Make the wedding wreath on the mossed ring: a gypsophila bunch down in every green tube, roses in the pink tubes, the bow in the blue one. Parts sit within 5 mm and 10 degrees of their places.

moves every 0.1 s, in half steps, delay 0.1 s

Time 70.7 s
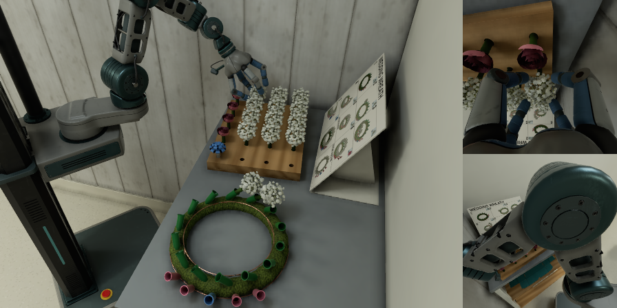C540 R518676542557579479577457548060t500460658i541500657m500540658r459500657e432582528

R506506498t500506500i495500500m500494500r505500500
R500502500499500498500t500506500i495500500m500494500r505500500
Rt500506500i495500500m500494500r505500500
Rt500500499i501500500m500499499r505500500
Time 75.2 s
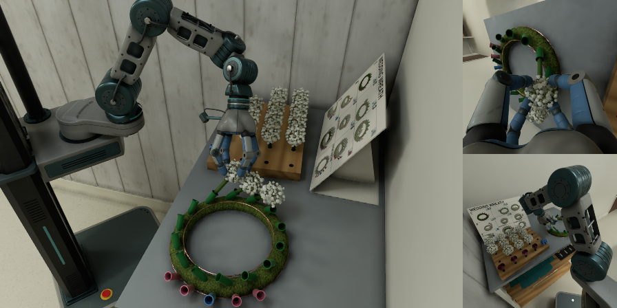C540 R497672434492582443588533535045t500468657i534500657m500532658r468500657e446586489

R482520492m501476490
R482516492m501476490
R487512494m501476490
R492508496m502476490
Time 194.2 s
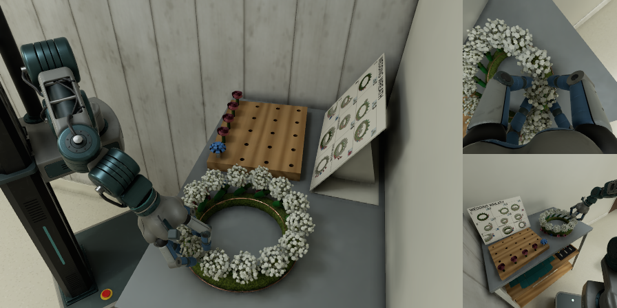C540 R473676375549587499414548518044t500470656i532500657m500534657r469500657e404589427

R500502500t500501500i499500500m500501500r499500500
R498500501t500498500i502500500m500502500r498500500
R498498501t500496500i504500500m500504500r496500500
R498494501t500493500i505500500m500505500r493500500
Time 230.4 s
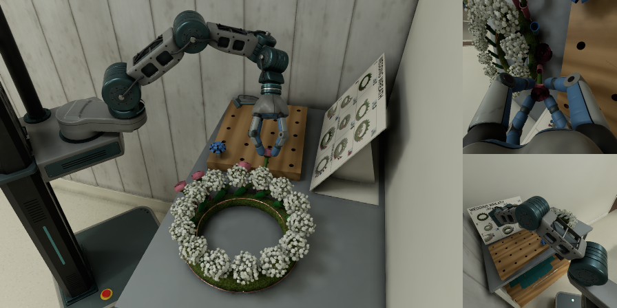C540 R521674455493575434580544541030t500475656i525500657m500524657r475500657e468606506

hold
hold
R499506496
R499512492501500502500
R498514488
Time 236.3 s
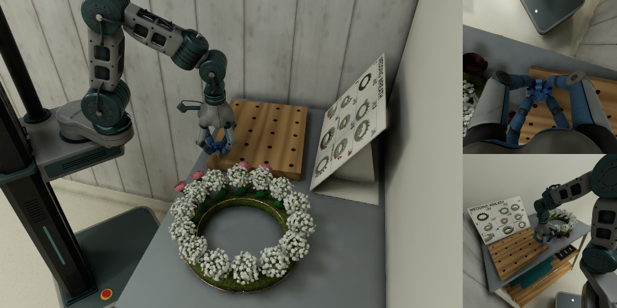C540 R484681472500600500573500569045t500467657i532500658m500531658r467500657e423579476

R500450500497500499500r511500496
R501458496486496497500i489500496
R500472489475490494500
R498488484468486495500
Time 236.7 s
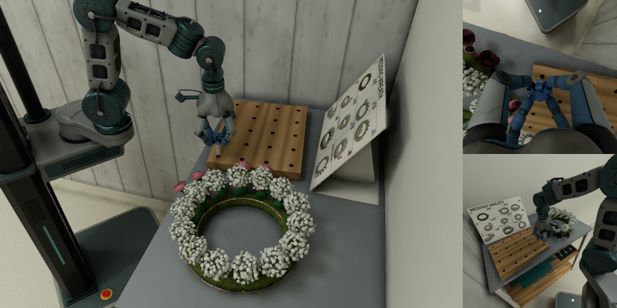C540 R484671471502600494571503570044t500468657i531500657m500531657r468500657e418577477

R496496478464484496500
R499502473462484495500
R499506473462484495500
R499510473461484497500
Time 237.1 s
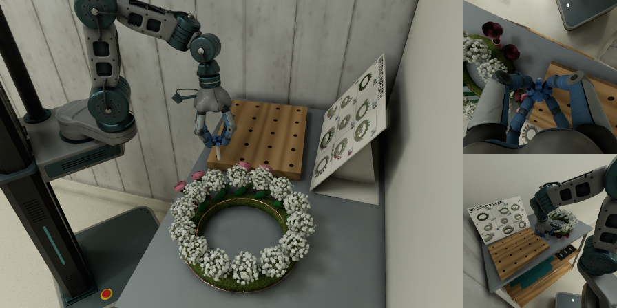C540 R484671465508595471564518575044t500468657i531500657m500531657r468500657e416577481

R499512473461486497500
R500514477461486499500
R499514479465488498500
R501512485470490498500
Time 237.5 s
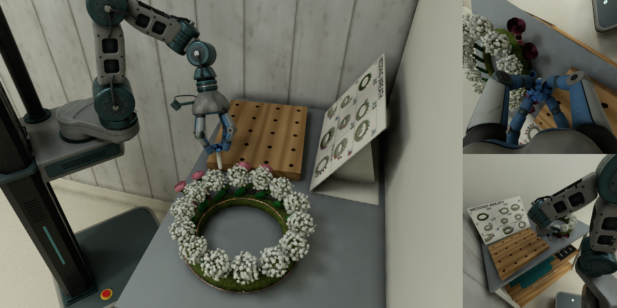C540 R484672460513586451558534574044t500468657i531500657m500531657r468500657e420577486

R500512489477492500500
R502512493483494500500
R501510496487496500500
hold
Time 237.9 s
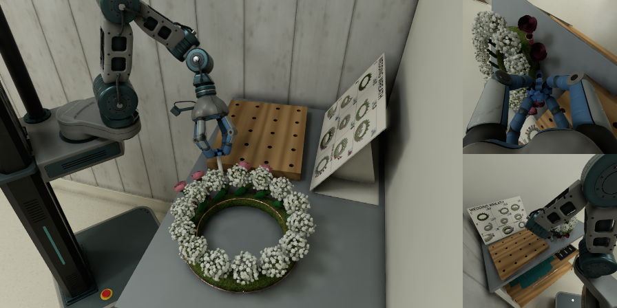C540 R485675457517576437553547570044t500468657i531500657m500531657r468500657e425578492

R499502498
hold
hold
hold
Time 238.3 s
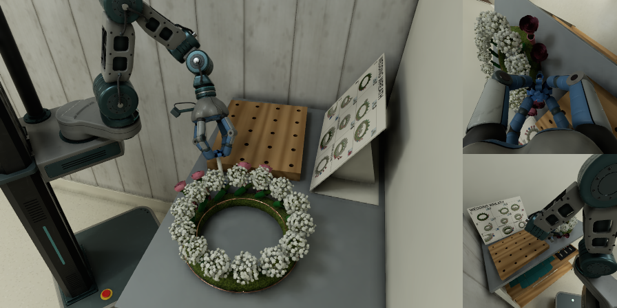C540 R485675456517574436553548570044t500468657i531500657m500531657r468500657e427579493

R501504497499500498500
R500510494497498497500
R500514489
R502516487
R503516486
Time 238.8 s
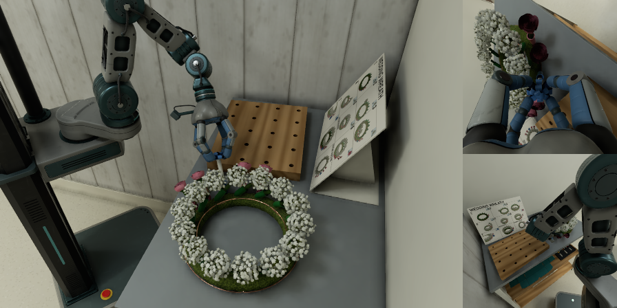C540 R485677455519573435553549570044t500468657i531500657m500531657r468500657e428579493

R504516488
R503518486
R504520482
R504518482t500507498m500486494
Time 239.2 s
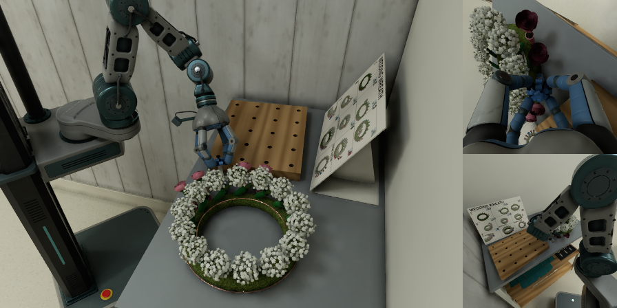C540 R486681452519573435553549569044t500468657i531500657m500531657r468500657e431580493

R504514488
R502508493
hold
hold
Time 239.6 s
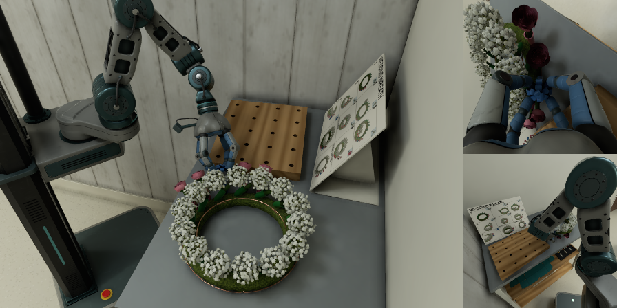C540 R486684449518573435553549569044t500468657i531500657m500530657r468500657e434582492

R500500500
hold
Rt500503499i495500498m500493498r505500498
Rt500499500i501500500m500500499r499500500
Rt500498500i502500500m500502500r498500500
Rt500496500i504500500m500504500r496500500
Rt500493500i508500500m500508500r493500500
Ri507500500m500508500
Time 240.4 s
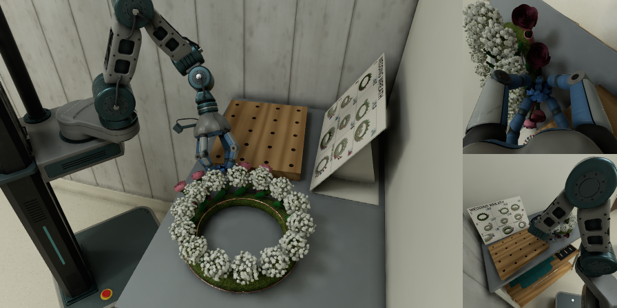C540 R486684449519573435553549570049t500465657i534500657m500533657r466500657e434582492

Rt500497500
hold
R499496504
R497490510
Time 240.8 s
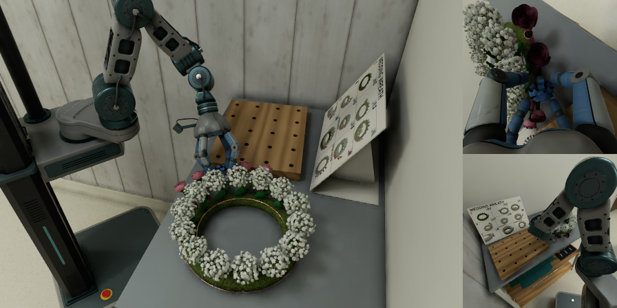C540 R486684449519573435553549570062t500460657i540500657m500540657r460500657e434582492

R494478519
R492466531
R490450531507500502500
R489434523518502502500
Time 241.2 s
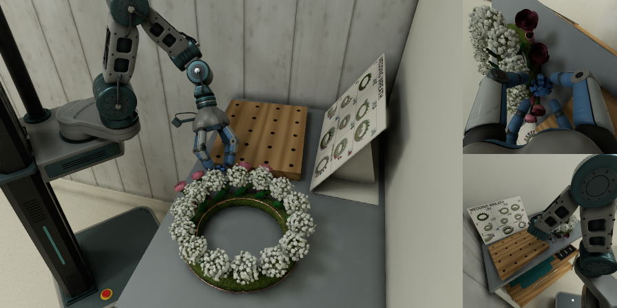C540 R485680453519573435553548570062t500460657i541500657m500541657r459500657e430580493

R488422507527504505500
R489418493534506507500
R488420485538506510500e438496448
R487422475538504510500
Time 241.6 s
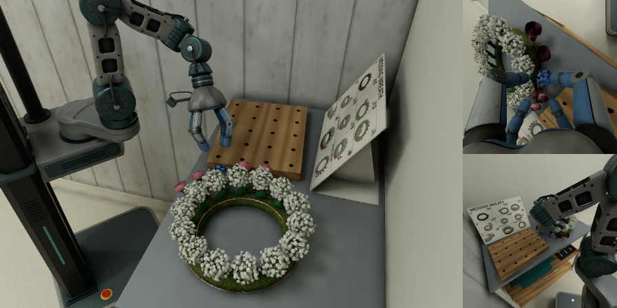C540 R483665456515584448553537576062t500460657i541500657m500541657r459500657e414577485

R484428468539504509500
R482436462539506509500
R482452457537506508500
R484470457535506508500
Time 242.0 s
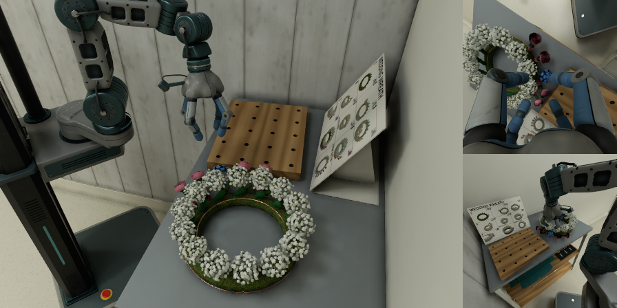C540 R480652452509595470554521582062t500460657i541500657m500541657r459500657e406577477

R487488464531504508500
R491506476525504506500
R493516486518504504500
R495518493512502504500
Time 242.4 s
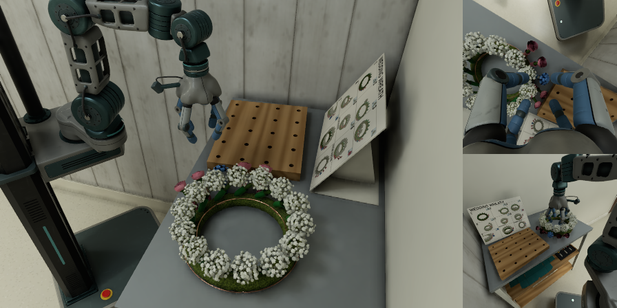C540 R477647445502600492556505583062t500460657i541500657m500541657r459500657e407577470

R499514496507500502500
hold
R499502498502500499500
hold
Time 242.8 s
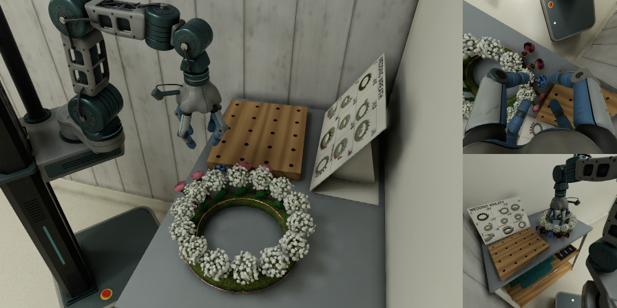C540 R476650444500600499556501583062t500460657i541500657m500541657r459500657e408577468

hold
hold
hold
hold
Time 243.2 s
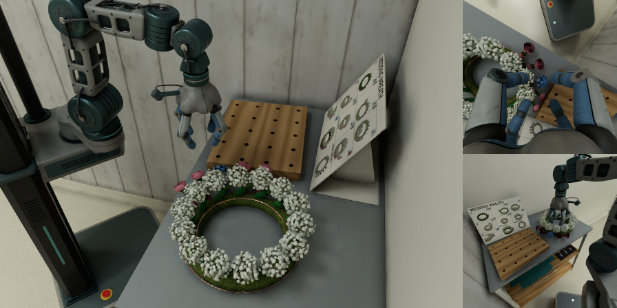C540 R476650444500600500557500582062t500460657i541500657m500541657r459500657e408577468

hold
hold
hold
hold
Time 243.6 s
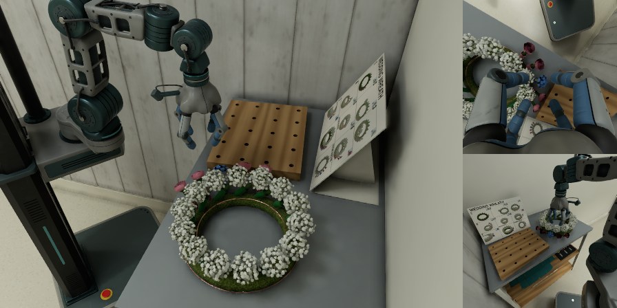C540 R476650444500600500557500582062t500460657i541500657m500541657r459500657e408577468

hold
hold
hold
hold
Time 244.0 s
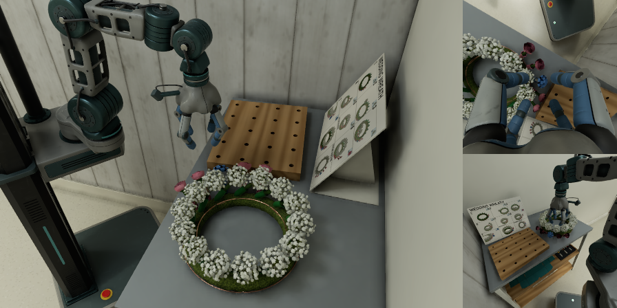C540 R476650444500600500557500582062t500460657i541500657m500541657r459500657e408577468

done
